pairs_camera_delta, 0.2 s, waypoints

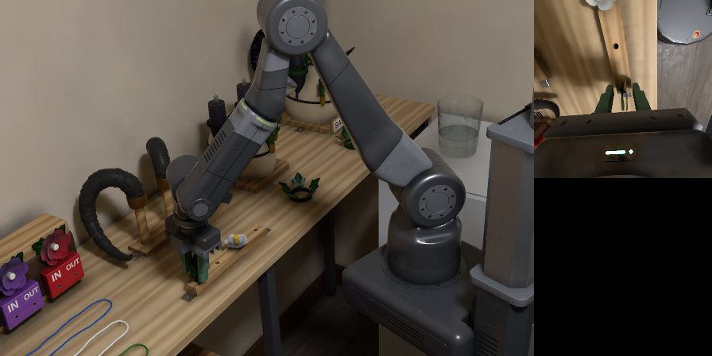R -145 188 1475, 0 83 56, 77 36 -53, 33. Base. Camera 1796, -8 -86 -50

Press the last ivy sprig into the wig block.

position x=+0 y=+3 z=+3 rotation rx=-0.1 ry=-0.1 rz=+0.2 grip=-8 | base forward=+0 left=+0 turn_left=+0.0
